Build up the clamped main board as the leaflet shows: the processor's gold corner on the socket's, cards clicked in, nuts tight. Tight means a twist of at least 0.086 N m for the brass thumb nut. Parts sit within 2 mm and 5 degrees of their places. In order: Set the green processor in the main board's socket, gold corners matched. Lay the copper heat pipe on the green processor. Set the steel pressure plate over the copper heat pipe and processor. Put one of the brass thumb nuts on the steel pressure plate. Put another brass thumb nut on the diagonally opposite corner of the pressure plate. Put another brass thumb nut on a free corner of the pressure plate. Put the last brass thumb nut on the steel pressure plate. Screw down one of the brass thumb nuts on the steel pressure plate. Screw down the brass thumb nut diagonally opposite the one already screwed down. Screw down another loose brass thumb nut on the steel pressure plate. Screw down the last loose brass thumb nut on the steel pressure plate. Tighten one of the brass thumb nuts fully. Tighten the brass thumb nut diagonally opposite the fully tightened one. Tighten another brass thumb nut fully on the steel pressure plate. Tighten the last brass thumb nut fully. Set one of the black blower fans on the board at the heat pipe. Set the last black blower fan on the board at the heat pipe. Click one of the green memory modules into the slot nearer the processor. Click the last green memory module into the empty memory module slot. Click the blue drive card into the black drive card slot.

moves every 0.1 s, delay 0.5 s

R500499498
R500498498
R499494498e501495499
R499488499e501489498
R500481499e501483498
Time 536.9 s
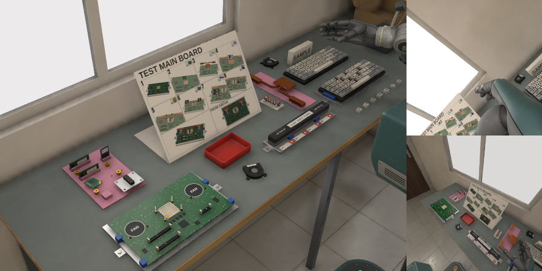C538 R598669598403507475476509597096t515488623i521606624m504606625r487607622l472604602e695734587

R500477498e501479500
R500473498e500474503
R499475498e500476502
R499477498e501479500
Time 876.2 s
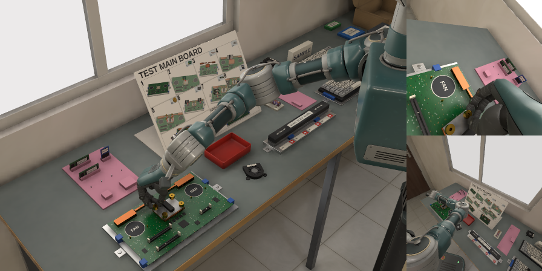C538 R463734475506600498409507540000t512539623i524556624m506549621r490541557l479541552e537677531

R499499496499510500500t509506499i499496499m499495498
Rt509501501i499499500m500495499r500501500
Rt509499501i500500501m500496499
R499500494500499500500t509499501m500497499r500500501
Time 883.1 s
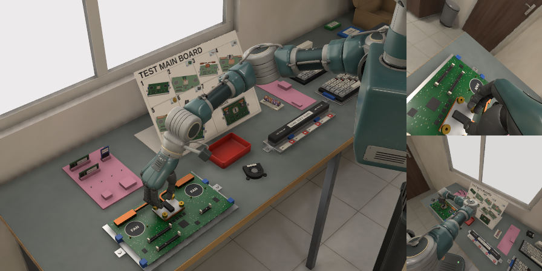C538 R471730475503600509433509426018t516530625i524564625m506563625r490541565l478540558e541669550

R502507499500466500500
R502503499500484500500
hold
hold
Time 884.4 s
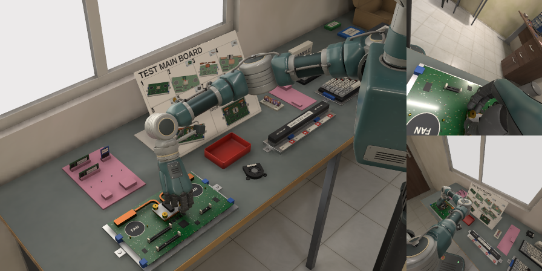C538 R481734476495599510541511409017t515531625i524563625m506563626r490540566l479539559e536671538

R501499498500515500500t500506500i500495500
R501499498500524500500t500503499i499499500m500497499
R501500498500536500500t501511496i499496498m500492497r500500498l500500498
R500500499500546500500t502518493i498493497m499489496r500500497e515500528
R499500500500549500500t503521492i499493497m498487495l501500497
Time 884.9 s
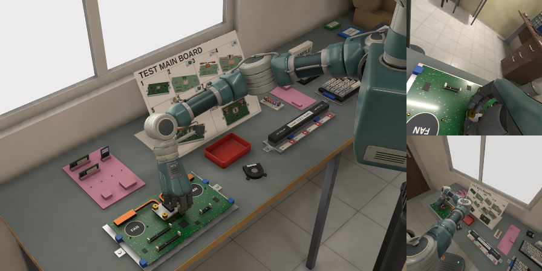C538 R480734476495599510540511409016t515532625i524562625m506563626r490540566l479539559e536671538

R497500500500548501500r500500497e516509518
R495501501501549502500r500500497l501501498e522531507
R492501505501552502500r500500497l500500498e522537499
R491501509502554501500i499497499m498486494r500500497l500500498e515528494
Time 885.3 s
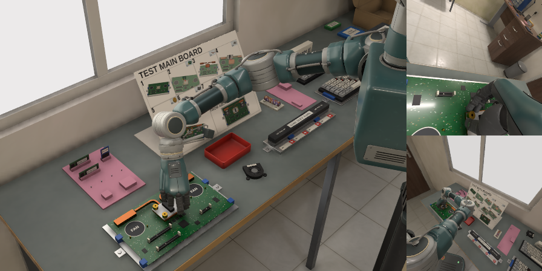C538 R481734476498599511508511401013t514534625i523558625m507565626r490540566l479539559e540672545

R491500513503555501500t501508497i499495499l500500498
R492500515503543502500r500501497l500501498
R496501511502522501500i499494498l500501498
R499503509502507500500t498508496i499492497m499494498r500501498l500501498
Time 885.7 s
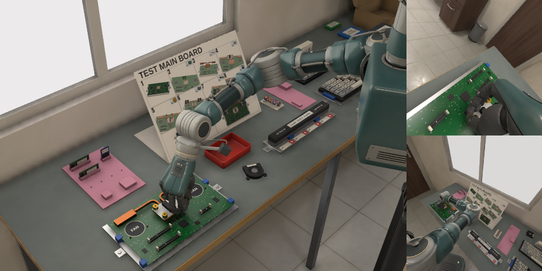C538 R483734473505600508445509417001t517544622i523553623m508566627r490540562l479539556e547677552

Rr500501498
Rt496509496
R500503507502499500500t496506498i498494498m500496499r500501500
R500503507502496500500t495497501i499499499m500501500r500499504l500500503
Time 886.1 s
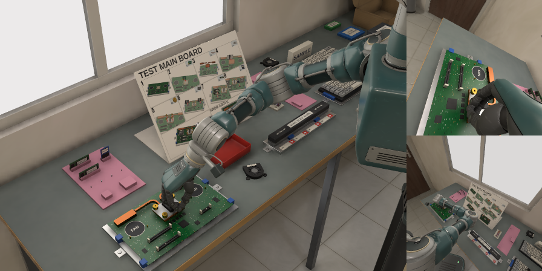C538 R481733473507600503405508471000t520547621i523556625m507557623r490540559l479540553e551687548

R500501507502485499500t494487503i500505500m500505501r500499508l501498507
R501497507502471499500t494484503i500506500m500506501r500499505
R501496506502459500500t491481504r500500503l500499504
R502497504501453500500t489483503m500502501r500500502l500500502
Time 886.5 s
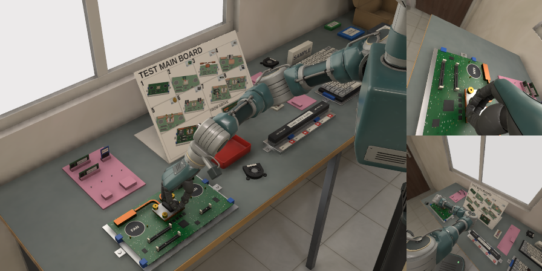C538 R480733474507600502403507477000t521547621i524556625m506557624r490542556l478541551e551687547

R502499500500451499500t495492501l500500502
R501499498500450500500t500501500r500500502
R501501497500450500500t502504500
R501502498500450500500r500500501
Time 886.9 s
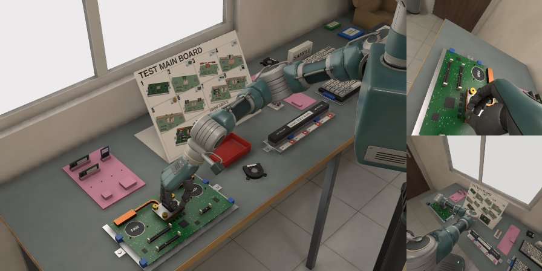C538 R480733474507600505410508457004t523542622i524560625m506561624r490540563l479539557e550684550

R502504499500450499500
R502505499500450500500
R502504499500463500500
R502501499500482500500
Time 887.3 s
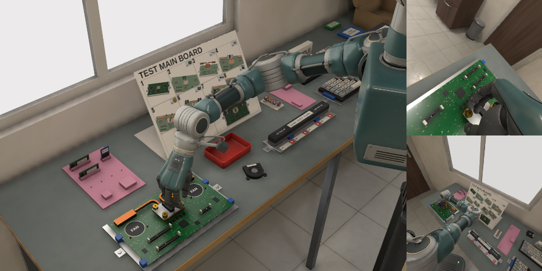C538 R481732476503599510458510410021t513527625i524563625m506563625r490540565l479539560e547677552

hold
hold
Rt500501500i500501501m500499500
R500500498500503500500t500506500i500497501m500495500
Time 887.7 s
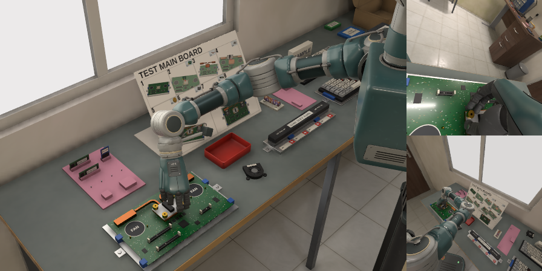C538 R481734476497599511527511404017t515530625i524563625m506563625r490540566l479539560e539675540

R500500498500507500500i500496500
R501500499500515500500t500506500i500494500m500495500
R501500499500524501500t501503499i499498499m500499499
R501500499500537501500t501509497i499497499m500497498r500500498l500500498e515505526
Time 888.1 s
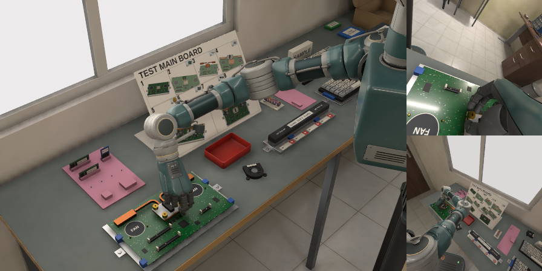C538 R481734476495599510542511410017t515530625i524563625m506563625r490540566l479539560e537674537

R500501498500547500500t502516494i499494497m500494496r500500497l501500497
R500500498500551500500e520510523
R500500498499551500500t504517494i498492497m499493497r500500497l501501497e524526511
R499500499500551501500t507518494m499492497r500500497e523530503
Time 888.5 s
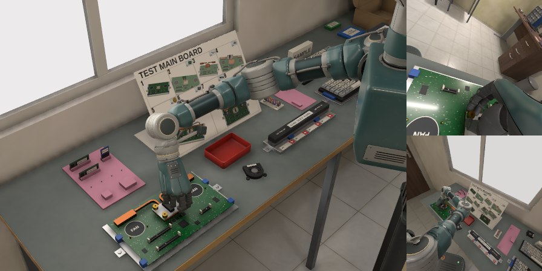C538 R481734476496599510532511406010t514534625i524559626m506558626r490540566l479539560e539675539

R497501501500552501500t510519493i499497499l500500498
R497503502501553500500r500500497l500500498
R498502502501553499500
R499501500500538500500i499494498r500501497l500501498
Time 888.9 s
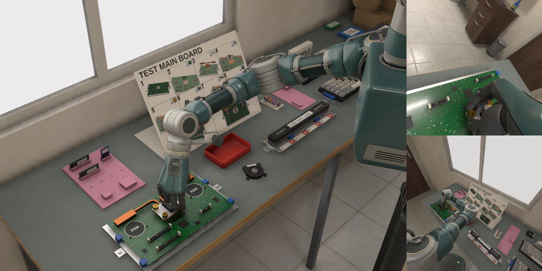C538 R481734476502599511472511405006t512536624i524557624m507558624r490540563l479539557e546678549

R499501498500517500500i498491497m499497498l500501498
hold
Rt509517494r499501499l500501498
Rt509515495i498493498m500499500l500501499
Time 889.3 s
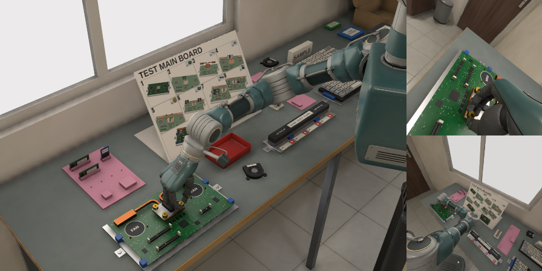C538 R481734475506600506416508447005t512536624i524557624m507556624r491540560l479540555e553689549

R500500498501498500500t504507498i499497499
R500500498501494500500t500500499i500501500m500501500r501499501l500499501
R500497498501481499500t500499500i500501500l500499501
R501493498501467499500t501499500i500502500m500502500
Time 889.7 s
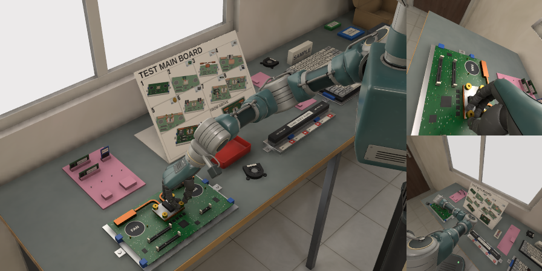C538 R481734476507600503403507478003t511537623i524558625m506553622r491541557l479541552e554693545

R501493498500458499500t501499500i500503500m500503500
R502497498500453500500t501499500m500503500
R501499499500451500500t502497500m500505501r499499502l500500502
R501500499500451500500t503498501m501505502r500498503l501498503
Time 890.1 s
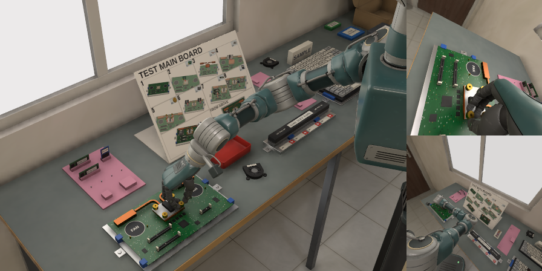C538 R481734476507600504404507472006t510535623i524558625m505554623r490541557l478541552e554692546

R501501499500451499500t503498501i500501501m501504502r499500506l501499505
R502503498500450499500i500501500m501503501r500500504
R502504499500450500500i500501500l500500503
R502505499500452500500t501500500r500500502
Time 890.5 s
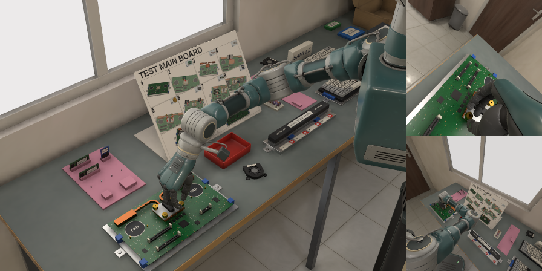C538 R481732475504600509438509422010t511533624i524561625m505557623r491541558l478541552e551685550

R502503499500466500500l500500502
R501501499500485500500r500500502
R501500500
hold
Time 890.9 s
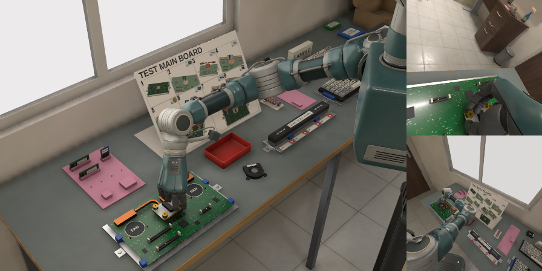C538 R481733476499599511504511401016t514531625i524562625m507562625r490540563l479539557e544680545

Rt500502500i500499500m500499500
R500499499500502500500t500505500i500496500m500496500
R501499499500506500500t500505500
R501500499500513500500t500505500i500495500m500496500
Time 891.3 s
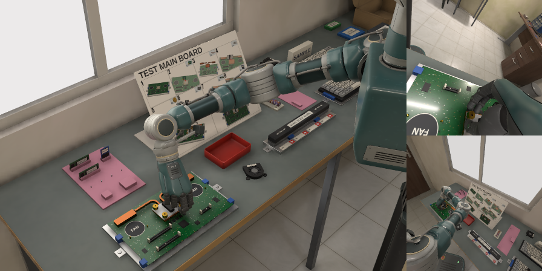C538 R481734476495599509542511410016t515531624i524563625m507563625r490540565l479539559e538677536

R501500498500522500500t500503499i500499500m499500500
R501500498501534500500t502510496i499497498m499497498r500501499l500500499
R500500499501545500500t503518493i498494497m499494497r500500497l501500497e519508527
R500499498500551501500t504520493i498492497m500493497
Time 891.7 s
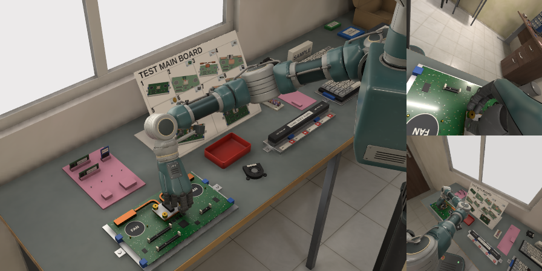C538 R481734476495599509540510409012t515534625i524560625m507560625r490540566l479539559e538677536

R500499498499551501500t504517494r500500497
R499499498499551501500t505512496i499495498m500496498r500500497l501500498
R498500500500552500500t508516495m499494498l500500498
R498502500501553500500t509518494m498493497r500500497l500500498
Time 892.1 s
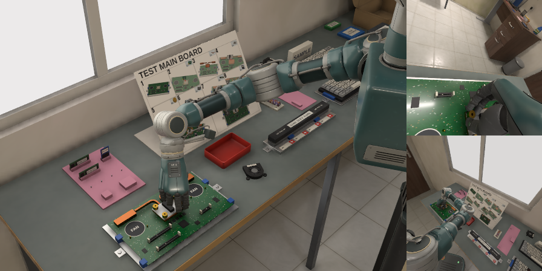C538 R481734476499599511503511401007t514536624i524558625m506558624r490540565l478539559e543680542

R498502500501553500500t510519493i499495498m499492496l500500498
R498501500500541500500r499500497l500501498
R499500500501521500500r499501498l500501498
R499500499501506500500m499495498l500501498
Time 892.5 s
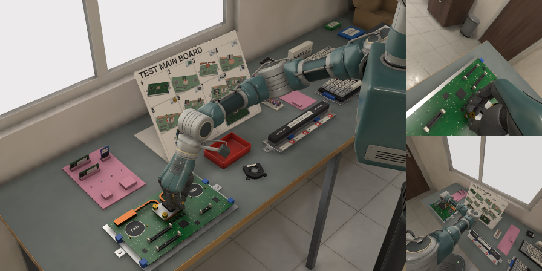C538 R481734475504600508436509424006t510536624i523556624m507559625r491540561l479539556e550684551

hold
Rt509518493r500501499
R499500499501498500500t504509497i499497499m500498499
R499500499501495500500t500499500i499500500m501501500r500499500l500500501
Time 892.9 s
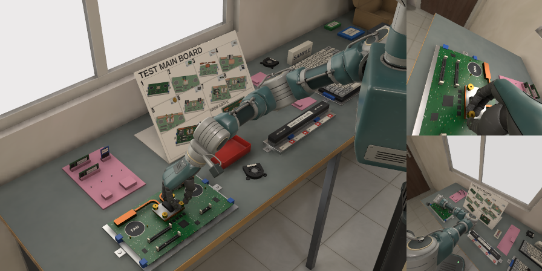C538 R481734475507600502403508476005t512536624i524557624m506556623r490540558l479540553e554691547

R499497498501485499500t500499500i500501500m501502500r500499501
R500493498501471499500t501499500i500502500m501502500
R501493499501459499500t501499500i501503500m500503500
R502496499500453500500i500502500
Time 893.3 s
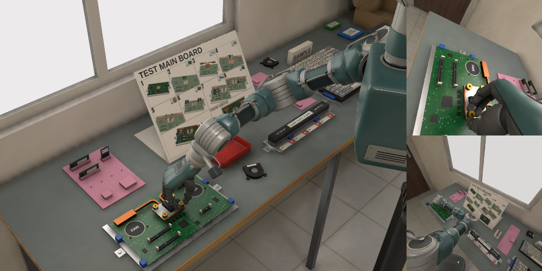C538 R481734475507600503403507477005t512536624i524557624m505556623r490541557l478541552e554691546

R502499499500451500500t501498500m500502501r500500502l500500502
R501499499500451500500t502498500i500501501m500502501l501499504
R501500499500451499500t502498500i500502501m500502501r500501504l500500503
R502503498500450499500t502499500i500502501m500502501r500500504l500500503
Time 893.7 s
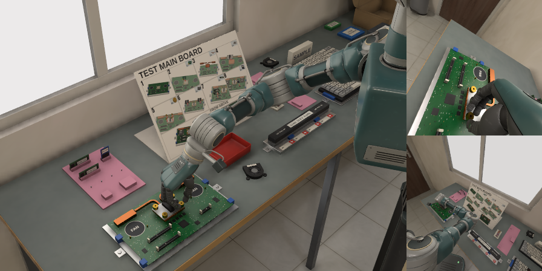C538 R481732475506600506414509450010t511533624i523558624m506558623r490540558l478541552e552688548

R502504499500450500500r500499503l500500502
R502505499500451500500i500501500r500499503
R502503499500463500500r500500502l500500501
R501501498500481500500l500500501
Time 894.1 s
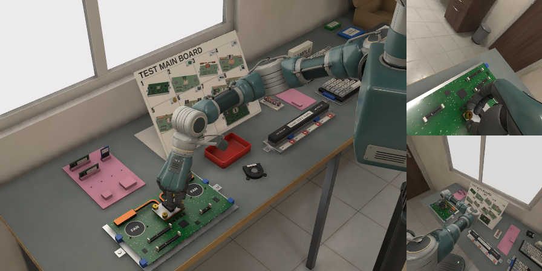C538 R481732476502599510466510407014t513532624i524561625m506561624r490540560l478540555e548681550

R501500500500495500500r500501501
R501500500r500500501
Rr500500501l501499501
hold
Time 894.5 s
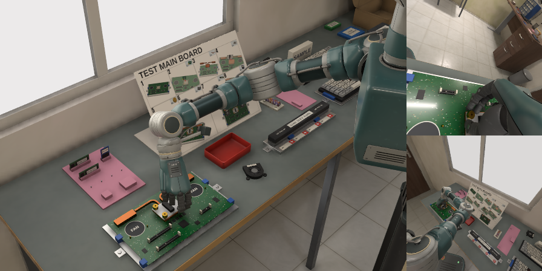C538 R481734476496599510533511406016t514531624i524562625m506562625r490539564l478540558e540677540

R501500499500501500500t501502500i500498500m500497500
R501500499500503500500t501504500i500496500m500496500
R500500499500507500500i500496500m500495500
R500500498500516500500t500501500i500496500m500496500
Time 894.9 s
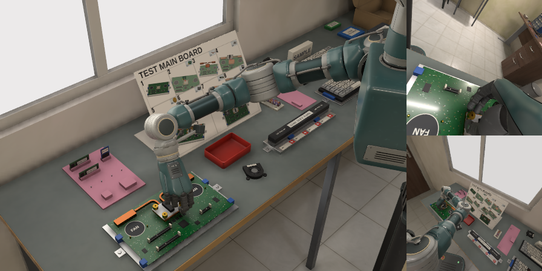C538 R481734476495599509542511410016t514531624i524562625m506562625r490540566l478540558e538676536

R500500498501525500500t500503499i500499499m500499499
R500500499501538500500t501510497i499497499m500497498r500501498l500500498e515506524
R500500499500547501500t502514495i499496498m500496497r500500497
R500500499500551501500t502510497i499497499m500497499r500500497l501500497
R500500498499551500500t503511497i499495498m500496498r500500497e521518513
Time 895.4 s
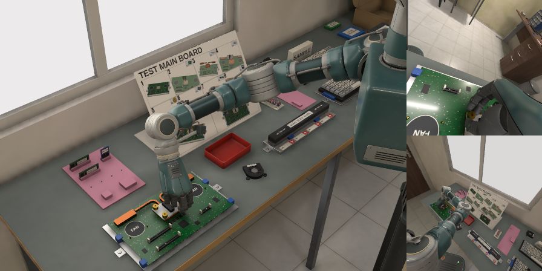C538 R481734476496599510537511408011t515533624i524559625m506559625r490540566l479539559e539677537

R499500499500552500500m499495498r500500497l501501498e520523504
R497501501500552500500t505516495m498493497r500500497l500500498
R497503501501553500500t505518493i500498499m498492496r500500497l500500498
R498503501501552500500m499491495l500500498
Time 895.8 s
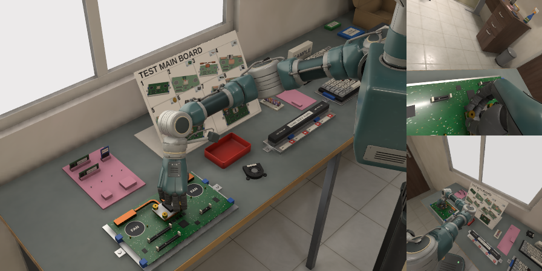C538 R481734476500599511488511401007t514535623i524558625m506557624r490540564l479539558e545680546

R499501500501535500500t504519493i499496499m500492496r500501497l500501498
R499501500501515500500m500492497l500501498
hold
Rt507518493i499495498r499501499l500501499
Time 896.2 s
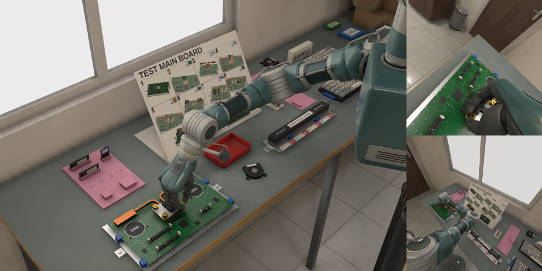C538 R481734475506600507426509434007t514535624i523555624m507558625r490540561l479540555e552687549

Rt506515495i499496499m500495498
R499500499501498500500t502506498i499498499m500498499r500501500
R499500499501494500500t499500500i500501500m500501500r501499500l500499501
R500496499500483499500t500499500m500501500
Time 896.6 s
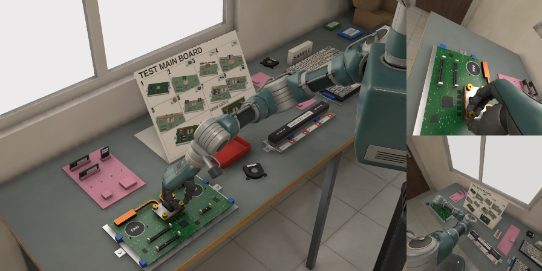C538 R481734475507600503403508477006t512535623i524556624m506556623r490541558l479540552e554693545

R500491499500472499500t500499500i500503500m500502500
R499489501500465499500m500502500
R497491504501461499500t501499500i500502500m500503500r500500501
R493495508500459500500t502499500i500503501m500504501r500499503l501499502
R490498511500459500500i500503501r499501505l501499505
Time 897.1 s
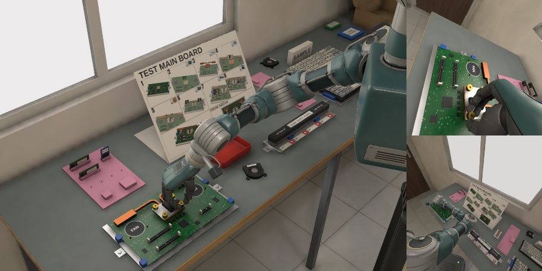C538 R480734475507600504404507474008t512533624i523556624m506556624r490541557l478541552e554692545

R488499513500459500500i500503501m500502501r499500504
R489499512500459500500t501499501m500501501r500499503l500500503
R494500508500459500500m500501500r500500502l500500502
R499500502500458500500m500501500r500501503l500500502
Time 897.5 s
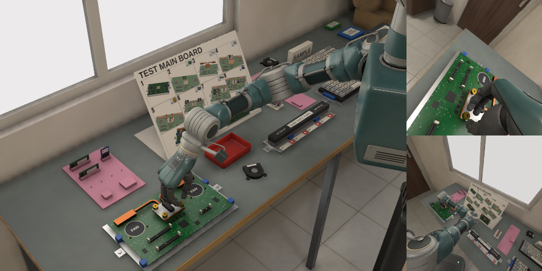C538 R480730476506600508426510434011t512532624i523559624m506559624r491540557l478540552e551686550

R501501499500458500500r500500502
R502504498500460500500r500500502l500500501
R501508499500474500500
R501511499501489500500
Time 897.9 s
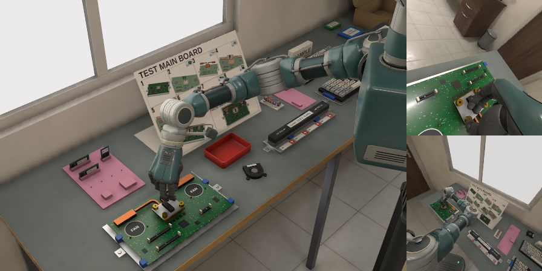C538 R475730482501599511475511404016t514531624i523562625m506562625r490540562l479539557e545679548

R501509500501498500500
hold
hold
R501500499500503500500t501504499i500499500m500498500
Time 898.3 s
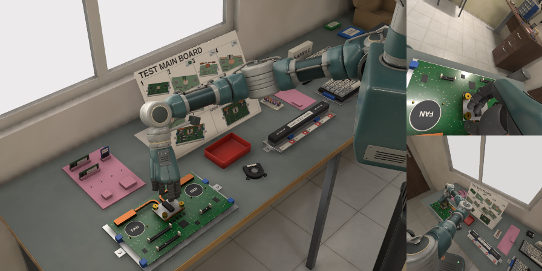C538 R474731483496599510533511406017t514531625i524562625m506563625r490540565l478539559e537675536

R501500499500507500500t501506499i500496500m500495500
R501500499500515500500t500506500i500496500
R501500499500524500500t500499500i500496500m500495500
R501500499500537501500t500502499i500500499m500500499e518510528
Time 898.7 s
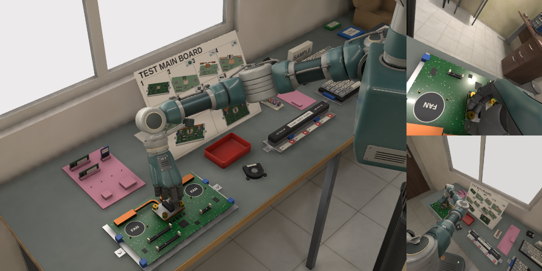C538 R474734483495599510542511410017t514531625i524562625m506563625r490540566l478539559e536675533

R500501499500548501500t502510496i499497498m499497498r500500499l501500499
R499502500500552500500t503518494i499494498m499495497r500500497l501500497
R498502499500552500500t503520493i499493498m499493497e522518517
R498502500501553500500t503518494m499492497r500500497
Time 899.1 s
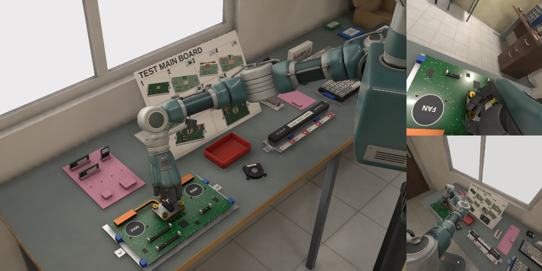C538 R474734483497599510532511406010t515533625i524559625m507559625r490540566l478539559e538676535

R498503500501553500500r500500497l501500498e517520502
R498503501501553500500m499490496l501501498
R499501501501554501500m499491496r500500497l500500498
R499501501501555501500r500500497l500500498
